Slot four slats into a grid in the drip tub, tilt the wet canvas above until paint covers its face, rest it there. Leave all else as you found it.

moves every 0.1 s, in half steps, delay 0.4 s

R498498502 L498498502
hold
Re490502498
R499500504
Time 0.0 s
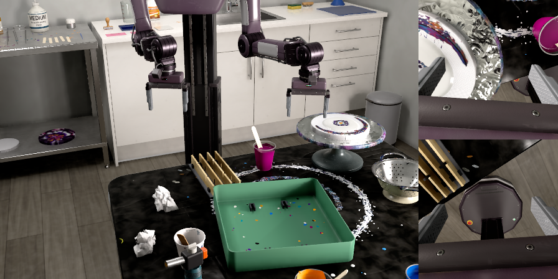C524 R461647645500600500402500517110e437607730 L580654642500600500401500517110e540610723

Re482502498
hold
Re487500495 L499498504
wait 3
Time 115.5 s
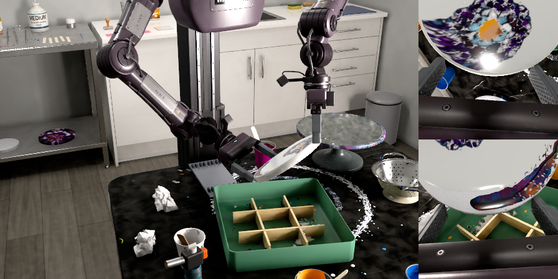C524 R535658554574529439434513426110e434584583 L565630541500596472521527594110e597537622

R515482497497494495500 L485510513507504504500
R515480499497494497500
R517480497497494497500 L485508513508502502500
R517482497497494495500
R517480497497494495500 L485508513507504504500
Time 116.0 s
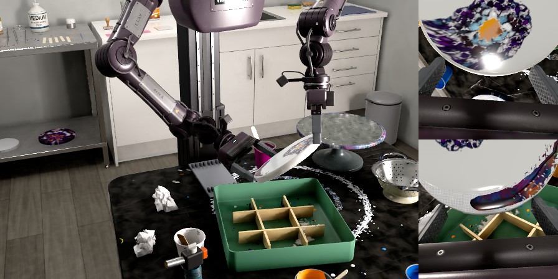C524 R535658555575529441436515425110e433583583 L565630541502597474520525595110e596537622

R515480497497494495500 L485510513507504504500
R515480497497494495500
R515482497497494495500 L487508514506502501500
R517480497497494497500 L487508514508502502500
R517480497498494498500 L487508514507502504500
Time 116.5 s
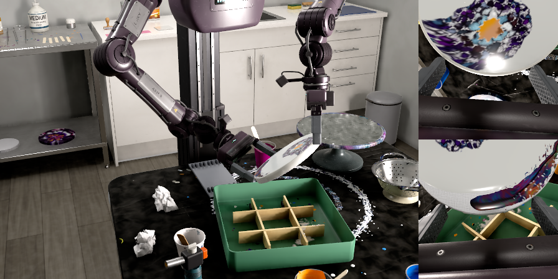C524 R535657555576531443437517424110e432582582 L565630541502597477518522596110e594537621

R515482499 L485510513507502504500
R515482497497494495500
R515482497497494495500 L485508513505502503500
R517480497497494495500 L487508514507502504500
R516480499497494495500
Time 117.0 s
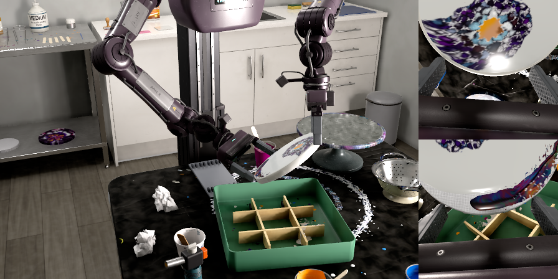C524 R535657556577533445438519424110e431581582 L565630542503598479517520597110e593537620

R515480497497494495500 L487508514507502504500
R515480497497494495500e509490488
R515480497497494495500 L485508513505502503500
R517482497497494495500 L487510514507502504500
R517482497499494496500
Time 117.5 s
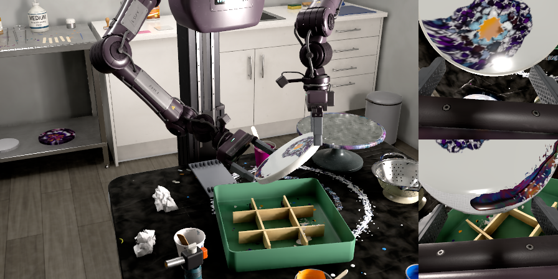C524 R535657556578533447439521423110e430580581 L565630542503598482515518597110e591537619

R515480497 L485508513505502503500
R515480497497494495500 L485508513505502503500
R515480497497494495500 L485508513507502504500
R515480497497492495500 L487508514507500504500
L486508516
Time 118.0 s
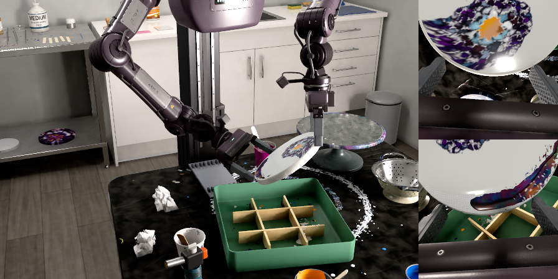C524 R535657556579535450441523423110e430578580 L565630542503599484513515598110e590537618

R517482497497494497500 L485508515505502503500
R516482499499494496500 L487508514507502504500
L487508514507502504500
R515480497497494495500
R515480497497494497500 L485508513505502505500
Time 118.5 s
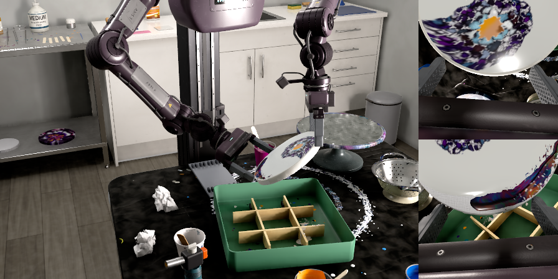C524 R534656556581535452443525422110e429577580 L565630542503599486511513599110e589537618

R515480497497494497500 L486508516507500506500
R515482497497492495500
R515482497 L485510513505502503500
R515482499497494495500 L485510513505502503500
R515480499499494496500 L485508515507502504500
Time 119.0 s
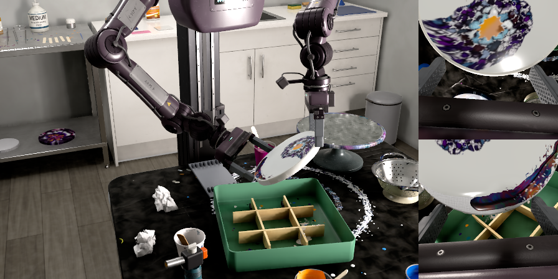C524 R534656557581537455444526421110e428575579 L565630543503599489509511599110e587538617

hold
R515480497497494495500 L487508514505500505500
R515482497497492495500 L486510516507500506500
R517482497497492495500
R515482497497494495500 L485508513505500503500
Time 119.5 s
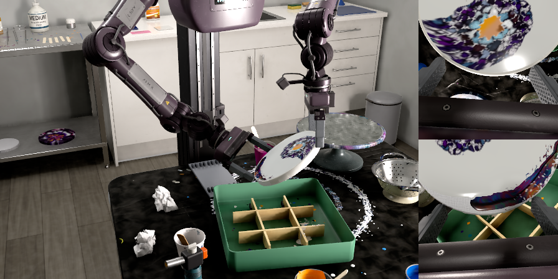C524 R534656557582538458446528420110e427574579 L565631543504600491507509599110e586538617

R515480497497494495500 L485508515
R515480499497492495500 L485508515505500505500
R516480499497492495500 L486508516
R517480497497494495500 L487508514507500506500
R517482497497494495500 L485508513
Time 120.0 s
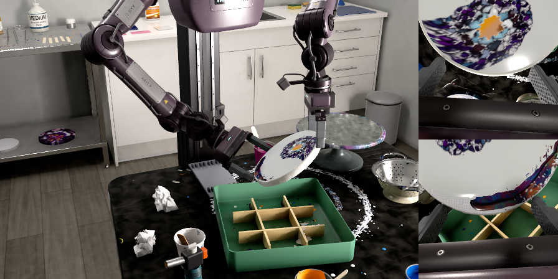C524 R533656557583539461448529420110e426572578 L565631544503600493504507600110e584539616

R515482497497494495500 L485508513505502505500
R515480497497494495500
hold
L485506513503502503500
hold
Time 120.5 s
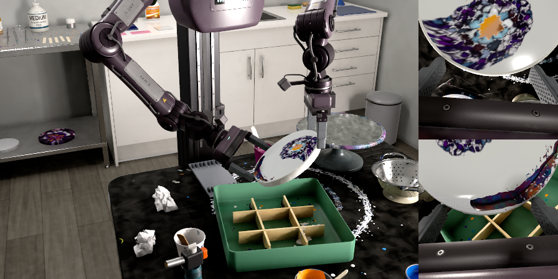C524 R533656557584541464450531419110e425571578 L565631544503600496501504600110e583539616

hold
R517480497497492495500 L485508515505500505500
R515480497499488496500 L486508517509496508500
R513478497501488496500 L486510517509496508500
R513480497499490496500 L484510517507496506500
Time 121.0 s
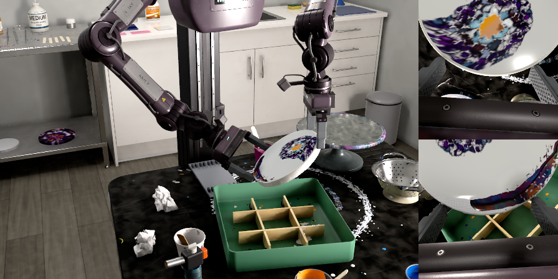C524 R533656557584541465451531419110e425570578 L565631544503600496500504600110e583539616

R515480499499490496500 L484508517507498506500
R516480499499492496500 L484506517505498505500
R516480499497492495500 L484508517505498505500
R517480497497492495500 L485508515505498505500
R517480497497492495500 L485508515505498507500
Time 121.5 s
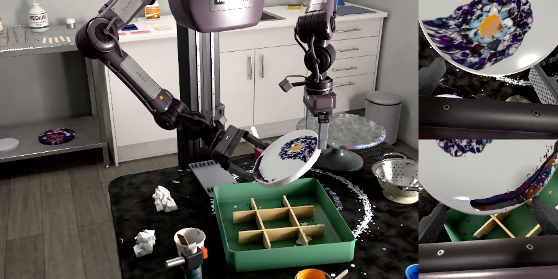C524 R532655557586543471455533417110e423568577 L566632545501600499494501600110e581540615

R517480497497492495500
R516480499497492495500 L485508515505500505500
R516480499497492495500 L485508515505500505500
R516482499497492495500 L483508515505500507500
R516480499497492495500 L483508515505500507500e480502496
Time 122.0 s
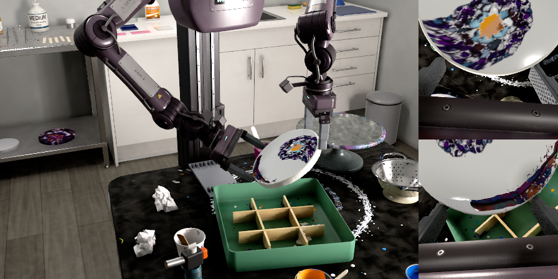C524 R531655557586545476458535416110e422566576 L565632546500600502490498599110e580541615

R516480499497492495500 L483506515505500505500e480498496
R518480500497492493500e512496490 L483506515503500505500e484502497
R516480499497492493500 L483506515503500507500
R519480498497492495500 L485506515505498507500
R518484500497492495500
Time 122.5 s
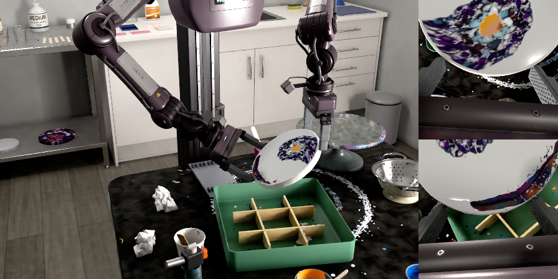C524 R530655557586546480461535415110e422564576 L565633547499600503487496599110e579540615

R516482499497492495500 L483506515503500507500
R516480499497492495500 L483508515503500507500
R518480500497492493500 L485508515505500505500
R518482500497492493500 L483506515505498505500
R516482499497492495500 L481506514
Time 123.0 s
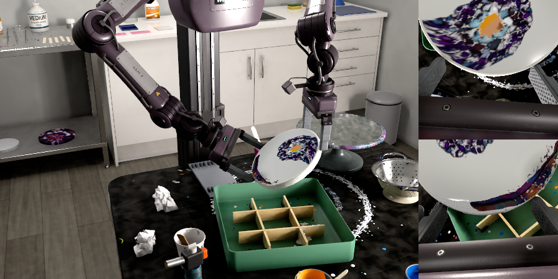C524 R530655557587547483464536414110e422563575 L565633548498600505483495598110e579540615

R516480499497492495500 L483508515503500507500
R518480500497492495500 L485508515503498507500
R518480500497492493500 L485508515503498507500e489502496
R518480500497492493500 L483508515503500507500e488502497
R518482500497492495500 L481506514503500507500e487506495
